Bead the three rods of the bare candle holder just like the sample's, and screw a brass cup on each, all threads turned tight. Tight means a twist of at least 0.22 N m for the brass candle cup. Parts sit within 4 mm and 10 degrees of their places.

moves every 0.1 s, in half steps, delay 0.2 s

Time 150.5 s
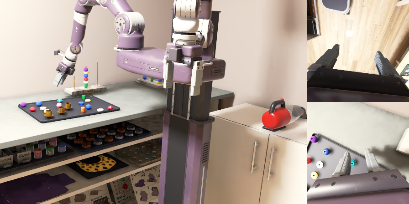C516 R373612711454588511524500597039e419498687 L521560498500600499569499427094e532452545

R450530417499480498500
R458526426497484499500
R466520442498488501500
R479512463500492500500
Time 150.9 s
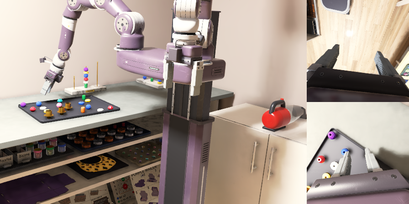C516 R362619692455589505509500600039e410504677 L521560498500600499569499427094e532452545

hold
R501498497
hold
hold
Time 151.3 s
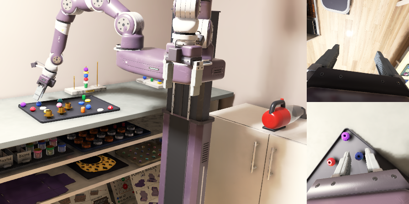C516 R358622685455589502505500600039e408506674 L521560498500600499569499427094e532452544

hold
hold
R503496503
hold
hold
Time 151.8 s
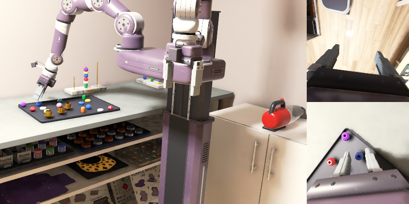C516 R358622686455589502505500600039e408506674 L521560498500600499569500427094e532452544

hold
R501516497
R501534497
R501538497
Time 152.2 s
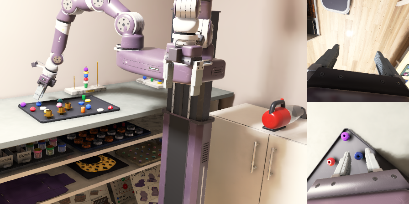C516 R358623686455589502505500600039e408508674 L521560498500600499569500427094e532452544

R502532499e491532504
R502518499
hold
hold
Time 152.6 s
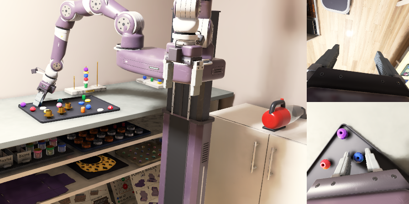C516 R358630685455589502505500600039e406514675 L521560498500600499569499427094e532452544

R503496501501500502480
hold
hold
R502498499
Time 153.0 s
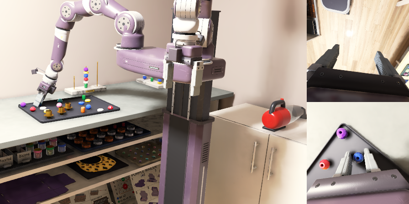C516 R358630686454589502505500600027e406514675 L521560498500600499569500427094e532452544

R502494499
R502472499
R506448504500504500490
R520436529500512500500
R535438555500518500500
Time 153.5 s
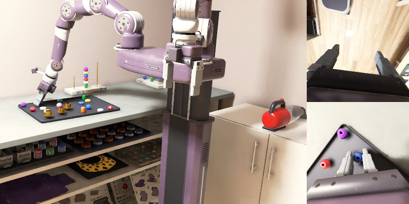C516 R358626686454589503505500600027e407509674 L521560498500600499569499427094e532452544

R549450575499518498500
R556460588499520498500
R557466591500520500500
R556468592500520500500
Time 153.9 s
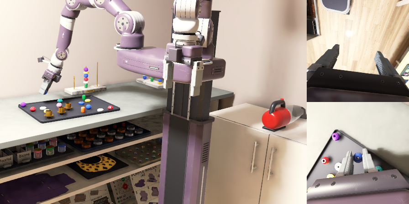C516 R366614699455589508518500598027e415498683 L521560498500600499569500427094e532452544

R556466592500520500500
R557466591502520499500
R557466591502520499500
R557468591500520500500
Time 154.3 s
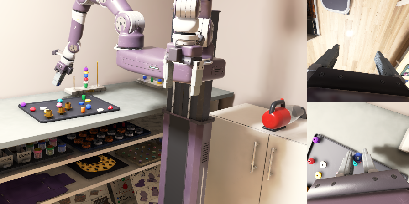C516 R378607719456589514532501595027e425492693 L521560498500600499569500427094e532452544

R557468591500520500500
R557466591502520499500
R555466590502520499500
R555466590502520499500
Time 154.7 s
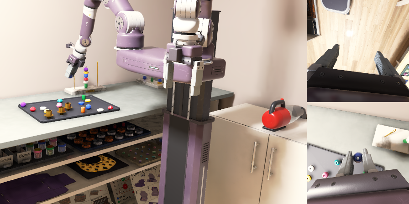C516 R391601739459589520546501589027e435487703 L521560498500600499569500427094e532452544

R557466591502520499500
R555466590500520500500
R554466588500520500500
R557466589502520499500
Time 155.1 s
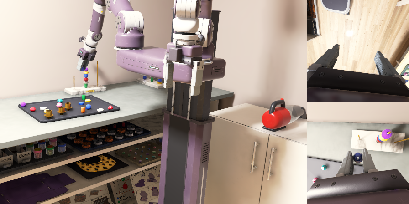C516 R403594759463589526558501581027e444486709 L521560498500600499569500427094e532452544

R556466588502520499500
R552468583502520499500
R544474569502516499500
R532480550502512499500
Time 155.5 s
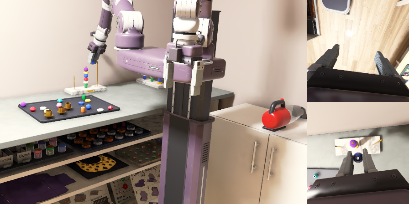C516 R415586779467589531570501572027e452488714 L521559498500600499569500427094e532452544

R517488526
hold
hold
R500498496
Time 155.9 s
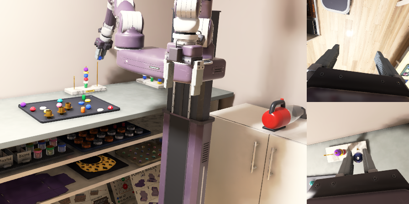C516 R421583789470589534575500566027e454490715 L521559498500600499569500427094e532452544

R499498498
R489500511
R478504521
R481510518
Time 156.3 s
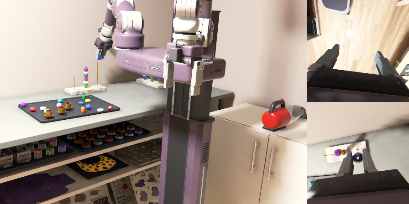C516 R421583789470589534575500566027e454492716 L521560498500600499569500427094e532452544

R489516511
R497520503
R500524500
R503552497
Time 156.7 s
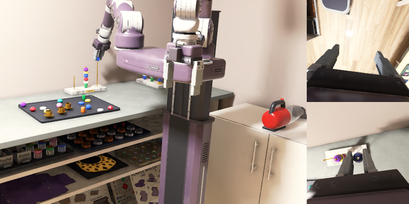C516 R417587793470589534575500566027e452498718 L521559498500600499569499427094e532452544

R501584497
R499590503
R502598499
R502596499
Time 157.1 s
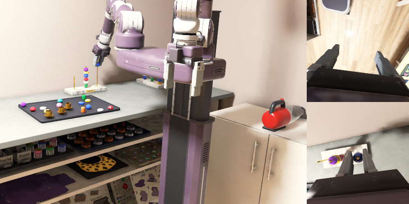C516 R417599793470589534575500566027e451509720 L521560498500600499569500427094e532452544

R501592497
R501572497
R502548499
R502522499
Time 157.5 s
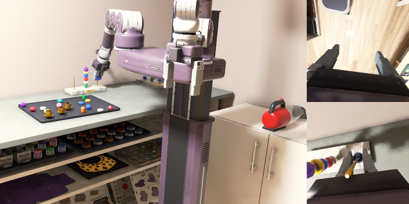C516 R417621792470589533575500566027e451527721 L521559498500600499569500427094e532452544

R501504497
hold
hold
hold
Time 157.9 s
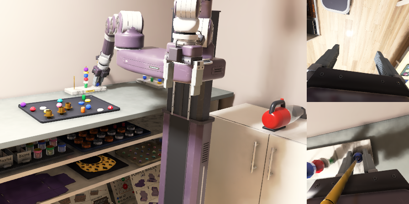C516 R417625792470589534575500566027e451531721 L521560498500600499569500427094e532452544

hold
R499496498
R499496496
hold
hold
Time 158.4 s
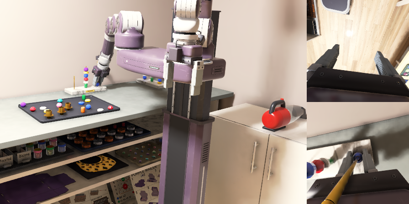C516 R417625792470589534575500566027e451531721 L521559498500600499569499427094e532452544

hold
R499498498500500500515
hold
hold
hold
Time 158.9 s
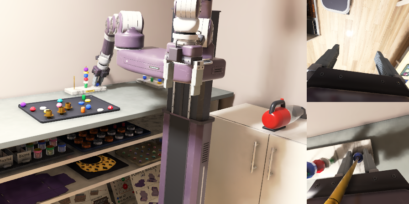C516 R417625792470589534575500566042e451531721 L521559498500600499569499427094e532452544

R506484493
R513464484
R521440472501496502500
R530418462501490502500
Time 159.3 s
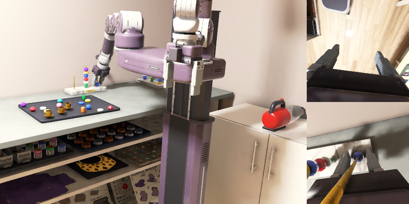C516 R418622791470589534575500566042e451525721 L521559498500600499569499427094e532452544

R533418446500488500500
R530436424500486500500
R523464407499484503500
R516494395499484503500
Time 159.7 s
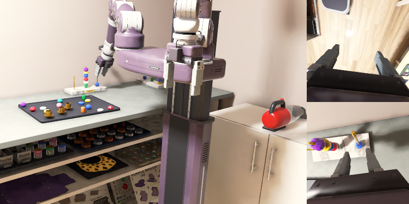C516 R425606780466588533569499572042e455501719 L521560498500600499569499427094e532452544

R512512388499486503500
R510518389499486503500
R512518388501486502500
R512518390501486502500
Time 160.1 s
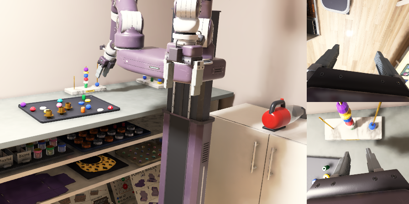C516 R428607757461587530561500579042e458494712 L521559498500600499569499427094e532452544

R510518389499486503500
R511518390499486503500
R509518393499486503500
R509518393499486503500
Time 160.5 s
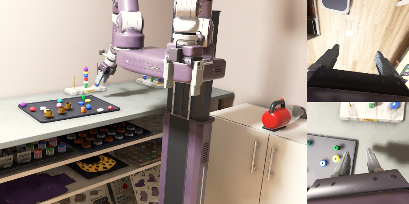C516 R430611734457586527553500585042e460494703 L521560498500600499569499427094e532452544

R511518392501486502500
R512518394501488502500
R510518395499488503500
R509516393499486503500
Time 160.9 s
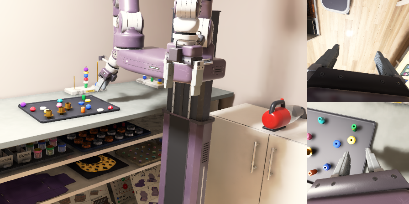C516 R433615711453585524544499590042e461497697 L521560498500600499569499427094e532452544

R510516395501486504500
R511518397501488504500
R511516408499490503500e487550520 Le500502500
R508512428499490503500e490538506
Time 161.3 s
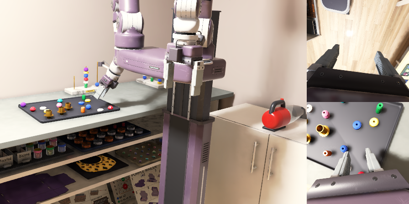C516 R435619687450584520535499594042e460504692 L521560498500600499569499427094e532452544

R504508455e503516475 Le501502502
R503502480
hold
R500500500
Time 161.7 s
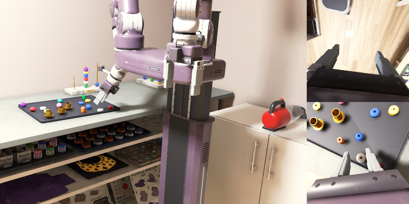C516 R437621676448584517531500595042e459509691 L521559498500600499569499427094e532452544

hold
R500510504
R502526510
R502534510
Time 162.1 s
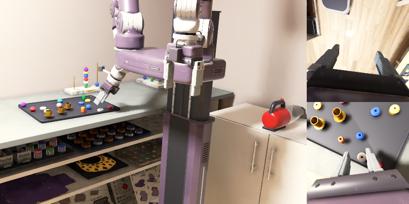C516 R437622677448584517531500595042e460510691 L521560498500600499569500427094e532452544

R501536504e501538513
R502528499e498532512 Le500500500
R501512502
R500502500
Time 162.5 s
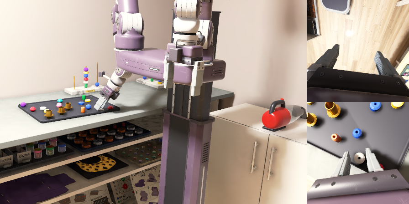C516 R437630678448584517531500595042e461518693 L521560498500600499569500427094e532453545

hold
R501498497500498500480
R500498500
hold
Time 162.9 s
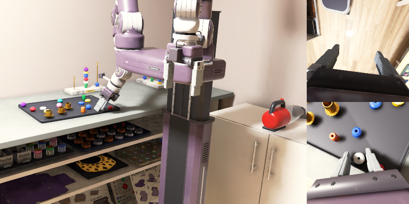C516 R437630678448584517530500595031e461518693 L521560498500600499569500427094e532452544

hold
R500486500
R500464500500502500490
R499446513500506500500
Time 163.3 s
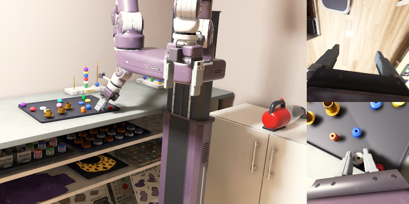C516 R437629678448584516530500595030e461517693 L521560498500600499569500427094e532452544

R495438541500510500500e501422491 Le500502500
R489444569500512500500e507420484 Le500504500
R485458588500512500500e510434481
R486466596500514500500
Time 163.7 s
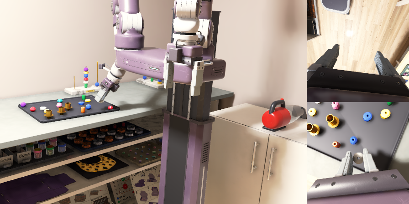C516 R436617686449584520536500593030e461501691 L521560498500600499569500427094e532452545

R486466600500514500500
R486468600500512500500
R485468598502514499500
R487468598502514499500
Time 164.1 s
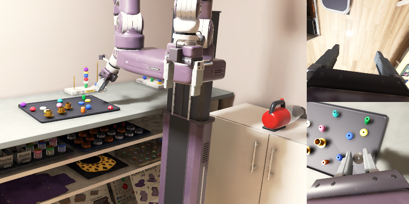C516 R433609708451584524545501589030e462492692 L521560498500600499569500427094e532452545

R487466598502514499500
R486468596500514500500
R485468598500512500500
R487468598502512499500
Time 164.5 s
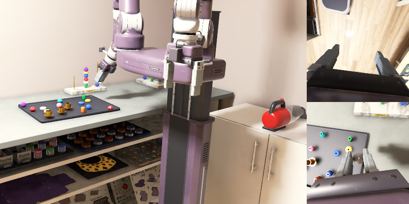C516 R429602729454584529555501584030e461487696 L521560498500600499569500427094e532452544

R489466597502514499500
R487466598502514499500
R486466596502514499500
R486466596503514501500
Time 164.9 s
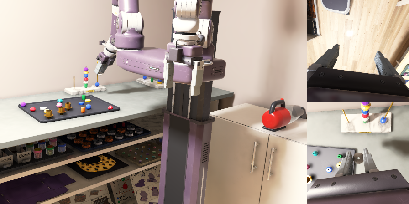C516 R426595751457584533562501578030e459484703 L521560498500600499569500427094e532452544

R487466598503514501500
R487466598502514499500
R486466596502512499500
R486470585503512501500
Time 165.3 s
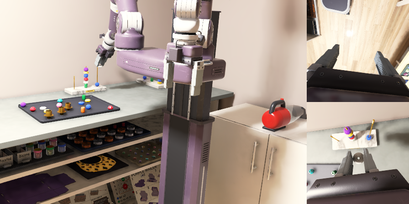C516 R423588773461584538570500571030e457484711 L521560498500600499569500427094e532452544

R490476566501510502500
R494482539501506502500
R499490513
hold
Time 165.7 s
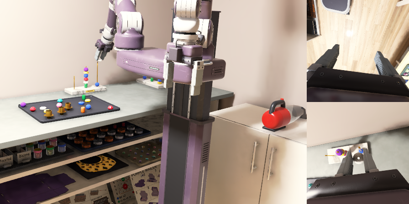C516 R421583788464584540575501566030e456489714 L521559498500600499569500427094e532452544

hold
hold
R499498498
R498498501
R489500511
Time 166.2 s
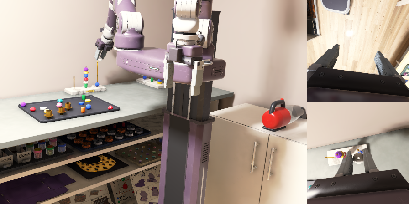C516 R421583788463584541575500566030e456489715 L521559498500600499569500427094e532452545

R480502521
R480508521
R486512514
R493516505502500499500
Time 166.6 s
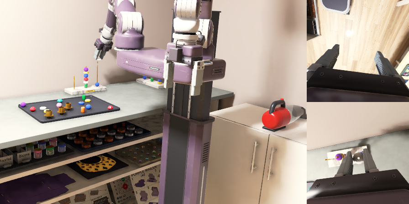C516 R418584791464584540575501566030e454493716 L521559498500600499569500427094e532452545

R498520501
R501534497
R501550497
R500570500
